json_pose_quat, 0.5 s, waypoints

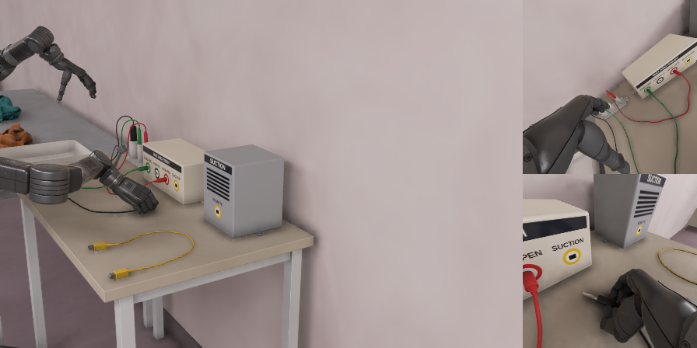R 563 -309 -3, 45 24 -86, 48 -88 0, 4, tips 17 31 107, 18 58 109, 6 43 74, -10 40 66, -21 39 60. L 472 74 308, 0 0 -100, -100 0 0, 96, tips 15 12 123, 21 -106 124, 4 -106 125, -13 -107 122, -28 -104 102. Base. Camera -140 -2013 702, 53 79 -31, 83 -55 2
{"right": {"position": [0.563, -0.309, -0.003], "rotation": [0.063, -0.935, -0.237, -0.254], "gripper": 0.004, "thumb": [0.017, 0.031, 0.107], "index": [0.018, 0.058, 0.109], "middle": [0.006, 0.043, 0.074], "ring": [-0.010, 0.040, 0.066], "little": [-0.021, 0.039, 0.060]}, "left": {"position": [0.472, 0.074, 0.308], "rotation": [0.000, 0.707, -0.707, -0.001], "gripper": 0.096, "thumb": [0.015, 0.012, 0.123], "index": [0.021, -0.106, 0.124], "middle": [0.004, -0.106, 0.125], "ring": [-0.013, -0.107, 0.122], "little": [-0.028, -0.104, 0.102]}, "base": [0.000, 0.000, 0.000]}

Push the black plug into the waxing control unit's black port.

{"right": {"gripper": 0.000, "thumb": [0.018, 0.034, 0.106], "index": [0.019, 0.054, 0.107], "middle": [0.006, 0.043, 0.068], "ring": [-0.009, 0.040, 0.060], "little": [-0.020, 0.040, 0.055]}}
